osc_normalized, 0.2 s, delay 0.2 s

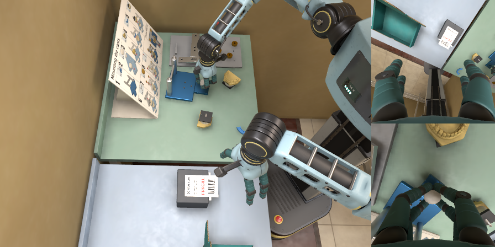R 347 -454 59, 0 0 -100, -9 100 0, 0, tips 19 -9 130, 19 8 131, -19 14 131, -19 -16 131. L 519 32 386, 0 0 -100, 0 -100 0, 112, tips 19 66 131, 19 -66 131, -19 -66 131, -19 66 131. Camera 774 197 1139, -22 -42 -88, -90 43 2

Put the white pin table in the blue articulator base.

[-0.005, 0.000, -0.027, 0.000, 0.000, 0.000, 1.00, 0.000, 0.000, 0.000, 0.000, 0.000, 0.000, 0.000, 0.000, 0.000, 0.000, 0.000, 0.000, 0.000, 0.000, 0.000, 0.000, 0.000, 0.000, -1.00, 0.000, 0.000, 0.000, 0.000, 0.000, 0.000, 0.000, 0.000, 0.000, 0.000, 0.000, 0.000]
